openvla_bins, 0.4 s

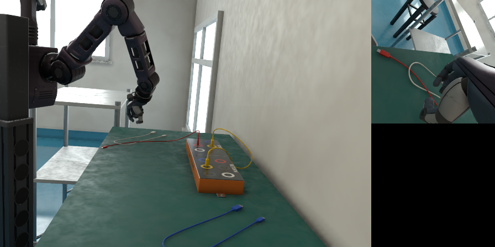R -193 -1 1297, 6 95 32, -65 -20 73, 13, tips 14 22 90, 14 57 91, 5 36 62, -8 34 56, -18 33 50. Base. Camera 376, 9 -98 -20

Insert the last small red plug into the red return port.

94 134 134 93 87 156 40 128 128 128 128 128 128 128 128 128 128 128 128 128 128 128 128 128 128
